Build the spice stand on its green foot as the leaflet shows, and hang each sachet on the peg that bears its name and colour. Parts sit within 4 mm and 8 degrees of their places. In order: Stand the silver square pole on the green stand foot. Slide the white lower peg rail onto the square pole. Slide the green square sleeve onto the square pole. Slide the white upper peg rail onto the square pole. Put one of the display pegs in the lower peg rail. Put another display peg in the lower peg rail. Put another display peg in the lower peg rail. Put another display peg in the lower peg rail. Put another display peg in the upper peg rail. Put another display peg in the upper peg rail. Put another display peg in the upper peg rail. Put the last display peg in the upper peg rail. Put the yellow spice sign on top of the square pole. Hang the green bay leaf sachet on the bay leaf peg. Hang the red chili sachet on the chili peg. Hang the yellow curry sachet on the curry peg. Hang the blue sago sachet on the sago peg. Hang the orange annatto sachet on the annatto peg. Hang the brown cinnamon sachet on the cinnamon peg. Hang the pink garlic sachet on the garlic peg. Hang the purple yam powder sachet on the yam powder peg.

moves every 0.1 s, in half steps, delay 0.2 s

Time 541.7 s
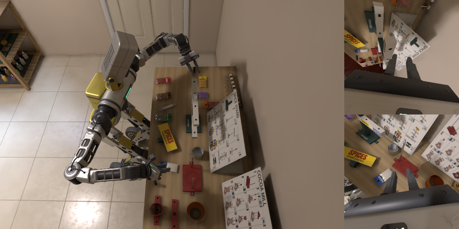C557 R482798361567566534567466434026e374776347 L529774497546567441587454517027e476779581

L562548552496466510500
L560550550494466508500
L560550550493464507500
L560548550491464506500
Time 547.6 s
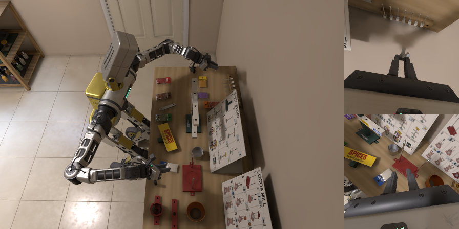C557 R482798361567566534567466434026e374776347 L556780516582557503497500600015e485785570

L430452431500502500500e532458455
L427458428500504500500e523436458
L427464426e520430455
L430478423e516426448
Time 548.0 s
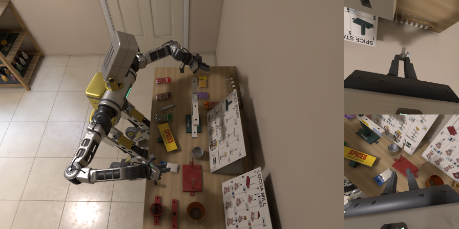C557 R482798361567566534567466434026e374776347 L543770503582557501498500600015e491779562

L432490419500502500500e511426445
L434506416e506428438
L439522414499502501500e502434434
L447538415499504501500e499446431
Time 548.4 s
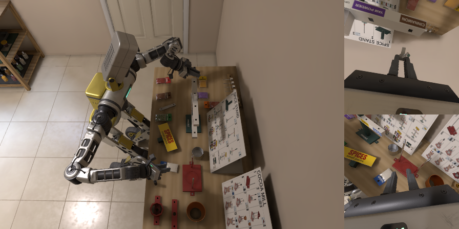C557 R482798361567566534567466434026e374776347 L525765484582557500500500600015e494759547

L453554417e495452429
L461566423e491456428
L470574426e490462426
L480580430499502501500e487468423
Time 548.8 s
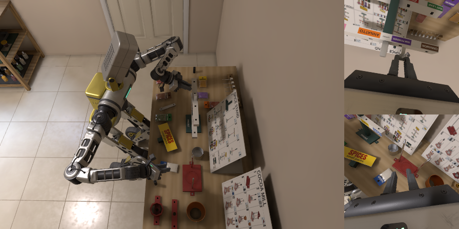C557 R482798361567566534567466434026e374776347 L514775465582557499501500600015e493747531

L489584435e490488424
L504586441e502522431
L522586451e511544445
L544574468e513544473
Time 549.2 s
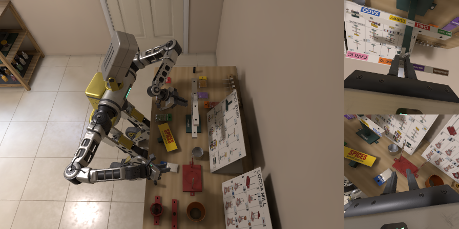C557 R482798361567566534567465434026e374776347 L510791452582557499501500600015e492743518

L557558487e513538496
L550536499
L535518505
L517508503
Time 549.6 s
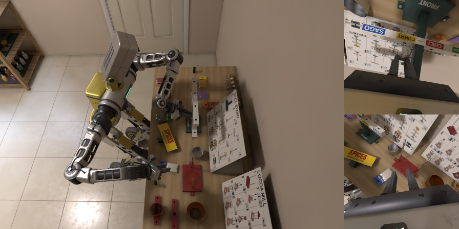C557 R482798361567566534567466434026e374776347 L520808444582557499502500600015e495753511

hold
hold
L500500500501500499500
L500502500
L500508500
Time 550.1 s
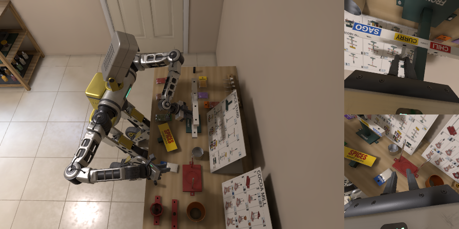C557 R482798361567566534567466434026e374776347 L523810445582557498502500600015e495754512

L500512500
L500512500
L500512500
L500512500
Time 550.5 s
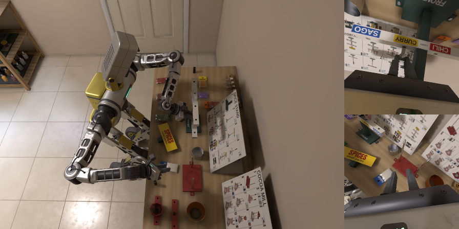C557 R482798361567566534567466434026e374776347 L523811445582557498502500600015e495755511

hold
hold
L500502503
L500496503
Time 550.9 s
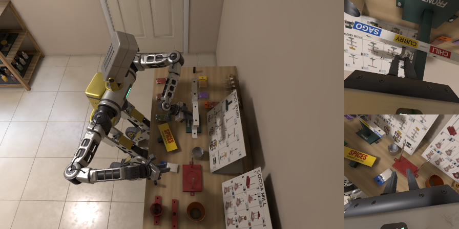C557 R482798361567566534567465434026e374776347 L523812444583556498502500600015e495756511

L500492503
L500490500
L500492500
hold
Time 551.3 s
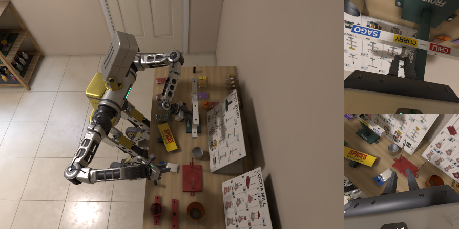C557 R482798361567566534567466434026e374776347 L523811445582557498502500600015e495755511

hold
hold
hold
hold
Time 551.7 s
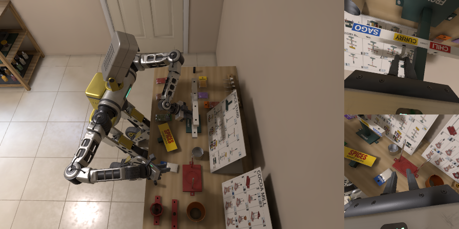C557 R482798361567566534567466434026e374776347 L523810445582557499502500600015e495755512

hold
L500502500
L500504500
L500506500
L500508500
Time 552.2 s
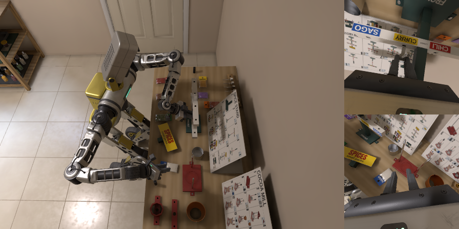C557 R482798361567566534567466434026e374776347 L523811445582557499502500600015e495755512

L500512500
L500512500
L500512500
L499510501500500503500
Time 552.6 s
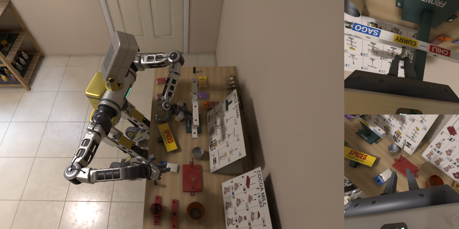C557 R482798361567566534567465434026e374776347 L523812445583556498502500600015e496756511

hold
hold
L500502500e497490500
L500496500e497490500
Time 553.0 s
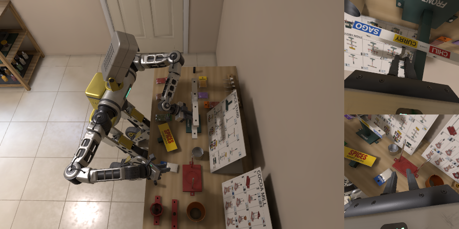C557 R482798361567566534567465434026e374776347 L523812445583556498502501600015e496756511

L500492500
L500490503
L501492501
L500496500
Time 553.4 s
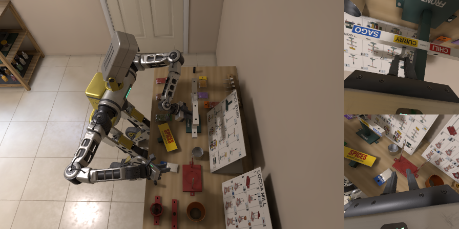C557 R482798361567566534567466434026e374776347 L523811445582558498502500600015e495755512

hold
hold
hold
hold
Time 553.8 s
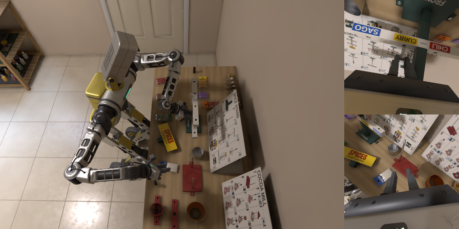C557 R482798361567566534567466434026e374776347 L523810445582558498502500600015e495755512

hold
L500502500
L501504499
L501506499
L500508500
L500512500
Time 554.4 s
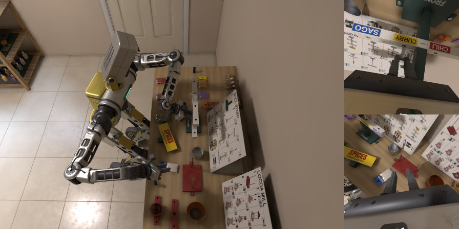C557 R482798361567566534567466434026e374776347 L523811445582557498502500600015e495755511

L500514500
hold
hold
L501502501
